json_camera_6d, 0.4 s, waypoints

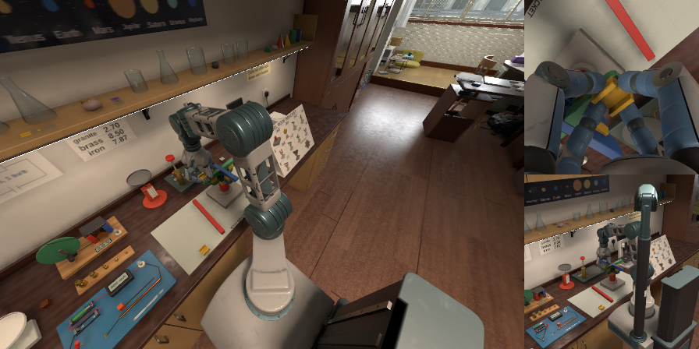R -254 9 755, -2 68 73, -79 -46 41, 25, tips 0 -21 156, 22 0 156, 0 23 156, -22 0 157. Base. Camera 778, 0 -69 -72
{"arm": {"position": [-0.254, 0.009, 0.755], "rotation": [-0.614, 0.571, -0.546, -0.789, -0.459, 0.408], "gripper": 0.025, "thumb": [0.000, -0.021, 0.156], "index": [0.022, 0.000, 0.156], "middle": [0.000, 0.023, 0.156], "ring": [-0.022, 0.000, 0.157]}, "base": [0.000, 0.000, 0.000]}

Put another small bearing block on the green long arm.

{"arm": {"position": [-0.254, 0.011, 0.757], "rotation": [-0.614, 0.570, -0.546, -0.789, -0.459, 0.407], "gripper": 0.010, "thumb": [0.000, -0.004, 0.147], "index": [-0.009, 0.000, 0.138], "middle": [0.000, -0.008, 0.137], "ring": [0.010, 0.000, 0.137]}, "base": [0.000, 0.000, 0.000]}
